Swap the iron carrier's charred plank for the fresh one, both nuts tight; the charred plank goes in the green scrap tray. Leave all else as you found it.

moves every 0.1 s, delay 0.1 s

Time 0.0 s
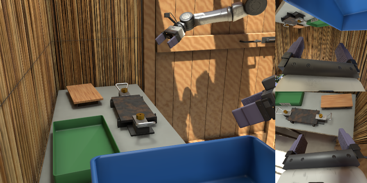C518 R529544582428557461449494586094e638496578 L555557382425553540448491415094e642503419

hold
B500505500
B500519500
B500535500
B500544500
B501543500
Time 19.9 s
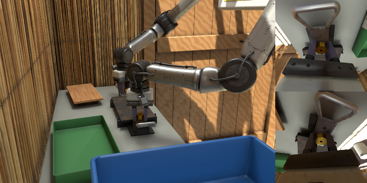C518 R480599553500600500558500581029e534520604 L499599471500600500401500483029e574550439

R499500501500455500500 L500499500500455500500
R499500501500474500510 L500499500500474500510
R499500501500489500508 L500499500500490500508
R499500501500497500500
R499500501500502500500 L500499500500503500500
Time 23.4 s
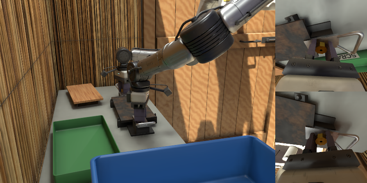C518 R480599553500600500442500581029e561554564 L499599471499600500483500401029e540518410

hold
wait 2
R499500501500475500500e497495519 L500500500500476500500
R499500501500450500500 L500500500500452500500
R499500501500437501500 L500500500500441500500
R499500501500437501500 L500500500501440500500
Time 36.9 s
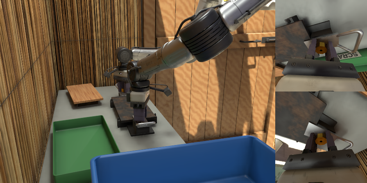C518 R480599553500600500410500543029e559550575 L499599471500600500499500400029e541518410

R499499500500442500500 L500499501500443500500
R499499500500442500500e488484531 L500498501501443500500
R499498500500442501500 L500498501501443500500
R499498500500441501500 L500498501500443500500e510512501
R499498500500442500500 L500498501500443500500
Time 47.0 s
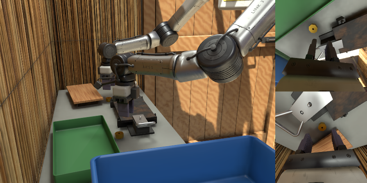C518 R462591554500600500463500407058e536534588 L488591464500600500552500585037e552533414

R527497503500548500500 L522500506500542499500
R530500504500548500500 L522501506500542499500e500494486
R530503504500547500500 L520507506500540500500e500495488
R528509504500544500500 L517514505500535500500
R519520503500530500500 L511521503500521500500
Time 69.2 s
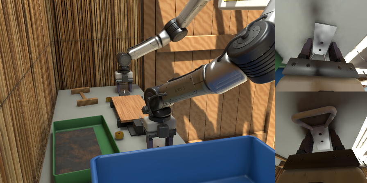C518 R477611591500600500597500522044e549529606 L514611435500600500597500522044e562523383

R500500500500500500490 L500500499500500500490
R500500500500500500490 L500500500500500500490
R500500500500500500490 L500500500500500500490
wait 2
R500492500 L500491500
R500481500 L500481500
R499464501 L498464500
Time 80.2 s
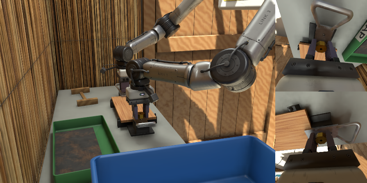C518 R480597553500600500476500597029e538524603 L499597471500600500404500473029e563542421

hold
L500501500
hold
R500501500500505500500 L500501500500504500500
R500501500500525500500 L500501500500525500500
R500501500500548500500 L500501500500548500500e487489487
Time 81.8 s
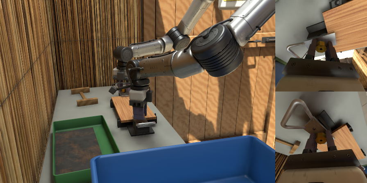C518 R480598553500600500586500449029e551541591 L499598471500600500548500588029e546525410

R499501500500564501500 L501501499500563500500e487484497
R499501500500564501500 L501501499500563500500
R499501500500564501500 L501501499500563500500
R499501500500563501500 L501501499500563500500
R499501500500563501500 L500501499500563500500e489485501
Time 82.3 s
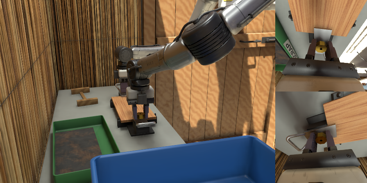C518 R480598553500600500491500400029e558550577 L499598471500600500600500494029e540518409

R499501500500564501500 L500501499500563500500
R499501500500564501500 L500501499500563500500
R499501500500564501500 L500501499500563500500
R499501500500564500500 L500501499500563500500e490486504
R499501501500564500500 L500501499500563500500
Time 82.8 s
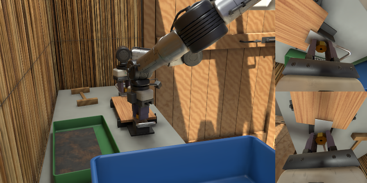C518 R480598553500600500406500465029e561555557 L499598471500600500538500407029e535510410

R499501501500563501500 L500501499500563500500
R499501501500561500500 L500501500500560500500
R500501501500545500500 L500501500500544500500
R500501501500526500510 L500501500500526500510
R500501501500511500508 L500501500500510500508
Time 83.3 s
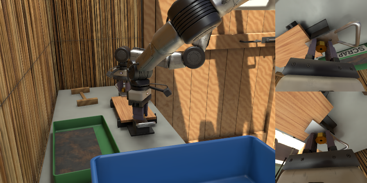C518 R480598553500600500413500549029e561554540 L499598471500600500454500411029e532506412

R500501500500503500500
R500501500500497500500 L500501500500497500500
R499500500500491500500 L500501500500491500500
R500500501500472500500 L499500501500471500500e502503499
R500499500500451500500 L499500501500451500500
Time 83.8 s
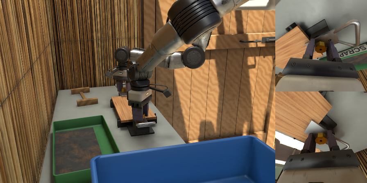C518 R480598553500600500406500535037e561555543 L499598471500600500468500405037e533507412

R500500501500440500500 L500500501500440500500
R500500500500437500500 L501500500500437500500
R500500500500437500500e500496544 L500500500500437500500e507511497
R500500500500437500500 L499500500500437500500
R500500501500437500500 L499500501500437500500
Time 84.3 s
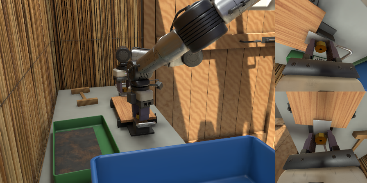C518 R480598553500600501427500432037e561554564 L499598471500600500570500429037e537513410

R500500500499438500500 L500500500500437500500
R500500500499438500500 L501500500500437500500e509513499
R500500500500437500500 L501500500500437500500
R500500500500437500500 L499500500500437500500
R500500500500438500500 L500501500500437499500
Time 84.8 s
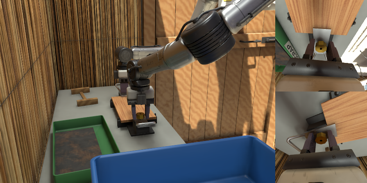C518 R480598553500600500529500404037e556547582 L499598471500600500594500533037e542520409

R500500500500438500500 L500501500500437499500e511514502
R499500500500437500500 L500500500499437500500
R499499500500437500500 L500500500499437500500
R500500501500437499500 L500500500500437500500
R501500500500438499500 L500501500500438500500e513514504
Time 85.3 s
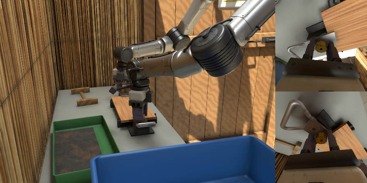C518 R480598553500600500599500485037e549537595 L499598471500600500511500599037e549528411

R500500500500438500500 L500500500500438500500
R499499500499437500500 L500500500500437500500
R500500500500437500500 L501500501500437500500
R500500500500437500500e489486508 L500500501499437500500e514515510
R500500500500437500500 L500500500499437500500
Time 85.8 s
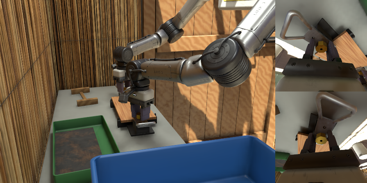C518 R480598553500600500557500582037e542529601 L499598471500600500415500553037e556536415

R500499500500437500500 L500500499500437500500
R500499500500441500463 L500501500500441500463e515513513
R500500500500459500500 L500500501500460500500
R499500500500480500500 L499500500499480500500
R500500500500494500500 L500500499499493500500
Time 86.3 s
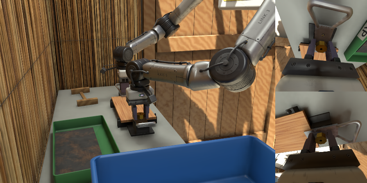C518 R480598553500600500478500597036e537523604 L499598471501600500404501474030e562542420

hold
R500500500500500500500
hold
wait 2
R500500500500525500500 L500500500500525500500
R500500500500550500500 L500500500500550500500
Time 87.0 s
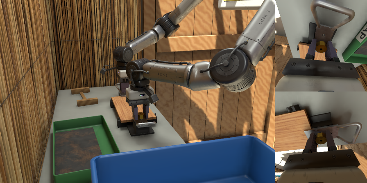C518 R480598553500600500488500599029e538524603 L499598471500600500401500484029e562541420

R500500500500562500500 L500500500500562500500e483484484
R500500500499562500500 L500500500500563500500
R500500500499563500500e514517490 L500500500500563500500
R500500500500563500500 L500500500500563500500
R500500500500563500500 L500500500501563500500
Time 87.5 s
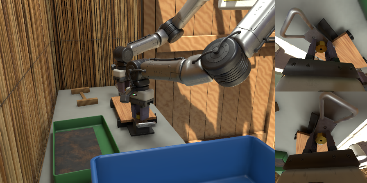C518 R480598553500600500584500555029e544532599 L499598471500600500442500581029e553533413

R500500500499563500500 L500500500501563500500e485483491
R500500500500563500500 L500500500501563500500
R499500500500563500500 L500500500501563500500
R499500500500563501500e515520480 L500500500501563500500
R499500500500563501500 L500500500501563500500e486483496
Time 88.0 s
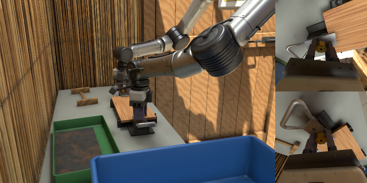C518 R480598553500600500585500448029e551541591 L499598471500600500548500588029e546525410

R499500500500563500500 L500500500501563500500
R499499500500563501500 L500500500500563500500
R499499500500563501500 L500500500500563500500
R499499500500563500500 L500500500500563500500
R499499500500563500500 L500500500500563500500e488484500
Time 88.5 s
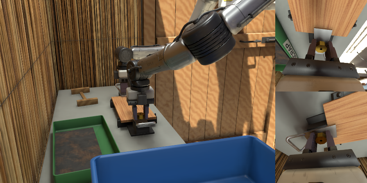C518 R480598553500600500490500401029e558549577 L499598471500600500600500494029e540517409

R499499500500562501500 L500500500500563500500
R499499500500562500500 L500499500500563500500
R499499500500563500500 L500499500500563500500
R499499500500563500500 L500499500500563500500e491486503
R499499500500563500500 L500499500500563500500
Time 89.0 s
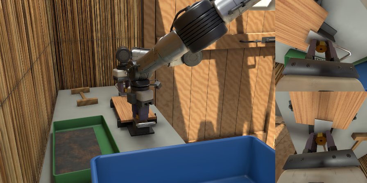C518 R480598553500600500406500466029e561555557 L499598471500600500538500408029e535510410

R499499500500563500500 L500499500500563500500
R499499501500560500500 L500499500500560500500
R500499500500543500500 L500499500500544500500
R500499500500525500510 L500499500500526500510e496493502
R500499500500510500508 L500499500500511500508
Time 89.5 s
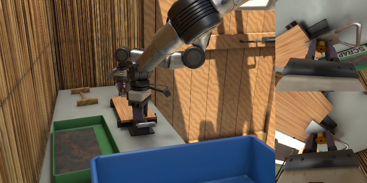C518 R480598553500600500413500550029e561554540 L499598471500600500454500411029e532506412

R500499500500502500500 L500499500500502500500
R500499500500497500500 L500499500500497500500
R500500500500491500500 L500500500500491500500
R500500500500471500500 L500500501500471500500
R500500500500450500500 L501500501500451500500
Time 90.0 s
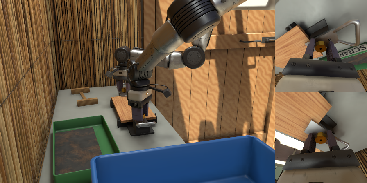C518 R480598553500600500407500536037e561555543 L499598471500600500468500405037e533506412

R500500501500439500500e503501542 L501500501500440500500e506510496
R500501500500437500500 L500501500500437500500
R500501500500437500500 L499500501500437500500
R500500500500437500500 L500500500500437500500
R500500500499437500500 L500500500500437500500e508512498
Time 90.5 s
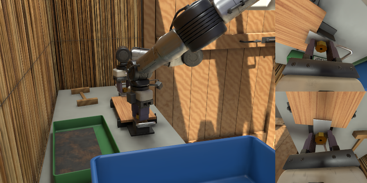C518 R480598553499600501427500432037e561554564 L499598471500600500570500429037e537513410

R500500500499438500500 L500500500500437500500
R500500500500438500500 L500500500500437500500
R500500500500437500500 L501500500500437500500
R500500500500437500500 L500500500500437500500e510513500
R500499501500438500500 L499500500500437500500
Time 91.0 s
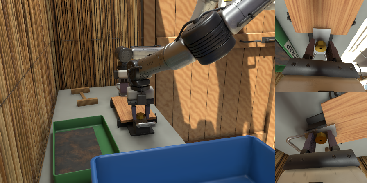C518 R480598553499600500529500404037e556547582 L499598471500600500595500533037e542520409

R500499500500437500500 L499500500500437500500
R500500500500437500500 L501501500500437500500e512515502
R500500500500438500500 L501501500500437500500
R500500500500438500500 L500500500500437500500
R499499500500437500500 L500500500500437500500
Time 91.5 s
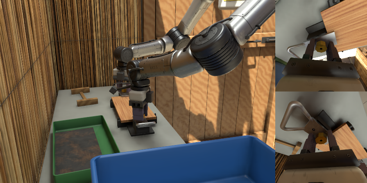C518 R480598553499600500599501485037e549537595 L499598471500600500511500599037e549528410

R500500500500437500500 L500500500500437500500e512514506
R500500500500437500500 L500500500500438500500
R500500500500437500500 L500500500500437500500
R500499500500437500500 L501500501500437500500
R500500500500437500500 L500500501500437500500e514515511
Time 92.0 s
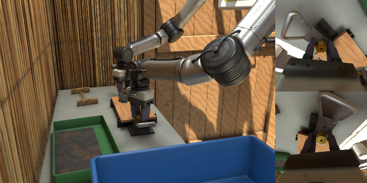C518 R480598553500600500556500583037e541528601 L499598471500600500415500553037e556536415

R500500500500437500500 L499500500500437500500
R499500500500441500463 L499500499499441500463
R500499500500460500500 L501500500500460500500
R500500500500480500500 L501500501500480500500
R500500499500493500500 L500500499500493500500
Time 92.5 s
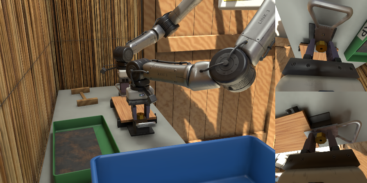C518 R480598553500600500478500598031e537523604 L499598471500600500404500474030e562542420

hold
hold
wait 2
R500500500500525500500e506508497 L500500500500525500500e491492491
R500500500500550500500 L500500500500550500500
R500500500500562500500 L500500500500562500500
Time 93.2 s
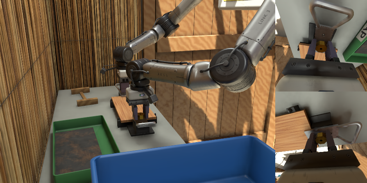C518 R480598553500600500499500600029e539525603 L499598471500600500400500494029e559539417

R500500500500563500500 L500500500500563500500e484484487
R500500500500563500500 L500500500500563500500
R500500500500563500500 L500500500500563500500
R500500500500563500500 L500500500500563500500e485483491
R500500500499563500500e515519486 L500500500500563500500
